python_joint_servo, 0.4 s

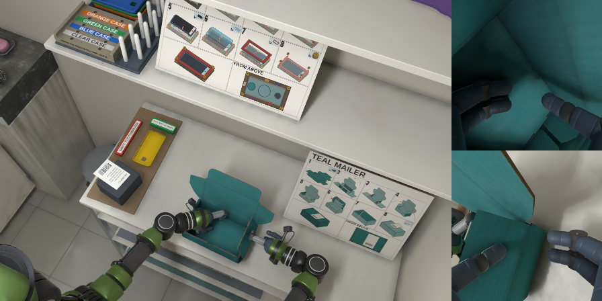R joints 16 10 71 81 -97 46, 569 -141 88, 44 64 -63, 34 -77 -55, 46, tips 0 -33 129, 12 31 131, -12 31 130. L joints -11 0 78 82 -35 89, 567 14 24, 41 -42 -81, 55 -59 59, 33, tips 0 26 129, 12 -25 131, -12 -25 131. Torso joints 721. Base. Camera 100 -142 1407, 48 15 -87, 39 -92 5
right.servo_j([0.275, 0.167, 1.244, 1.417, -1.698, 0.796])
right.gripper.move(0.046)
right.move_thumb(0.000, -0.033, 0.129)
right.move_index(0.012, 0.031, 0.131)
right.move_middle(-0.012, 0.031, 0.130)
left.servo_j([-0.191, 0.001, 1.367, 1.433, -0.609, 1.559])
left.gripper.move(0.033)
left.move_thumb(0.000, 0.026, 0.129)
left.move_index(0.012, -0.025, 0.131)
left.move_middle(-0.012, -0.025, 0.131)
torso.move(0.721)
base.move(0.000, 0.000, 0.000)

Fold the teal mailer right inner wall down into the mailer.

right.servo_j([0.125, 0.044, 1.382, 1.328, -1.442, 0.826])
right.gripper.move(0.047)
right.move_thumb(0.000, -0.033, 0.130)
left.servo_j([-0.184, 0.009, 1.309, 1.557, -0.624, 1.428])
left.gripper.move(0.038)
left.move_index(0.012, -0.029, 0.133)
left.move_middle(-0.012, -0.029, 0.133)
torso.move(0.720)
